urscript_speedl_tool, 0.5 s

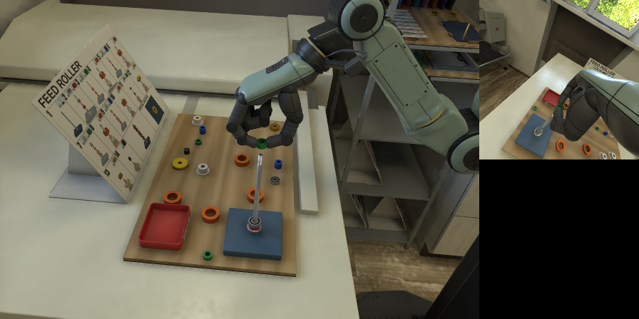R 49 409 532, -4 98 -19, -100 -4 3, 5, tips 23 38 129, 24 70 131, 8 54 76, -14 52 68. Base. Camera 663, 2 64 77, 100 -3 0

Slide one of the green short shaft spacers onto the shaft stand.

speedl(in_tool([-0.002, -0.002, 0.023, 0.00, 0.00, 0.00]), a=5)
rq_move(255)
set_thumb([-0.001, -0.006, 0.002])
set_index([-0.001, 0.006, 0.002])
set_middle([0.000, -0.001, 0.002])
set_ring([0.000, 0.000, 0.000])
set_base([0.000, 0.000, 0.000])
